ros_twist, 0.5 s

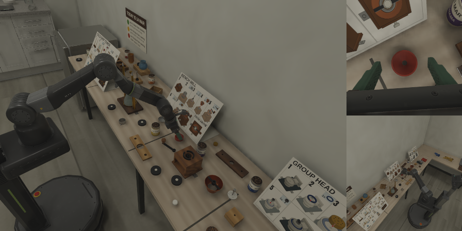R 717 -407 61, 37 -23 -90, -53 -85 0, 84. Base. Camera 3 -1037 982, 55 54 -64, 73 -68 7

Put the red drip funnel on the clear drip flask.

twist: {linear: {x: 0.009, y: -0.003, z: -0.073}, angular: {x: 0.00, y: 0.00, z: 0.00}}
gripper: {position: 0.084}
cmd_vel: {linear: {x: 0.000, y: 0.000}, angular: {z: 0.000}}
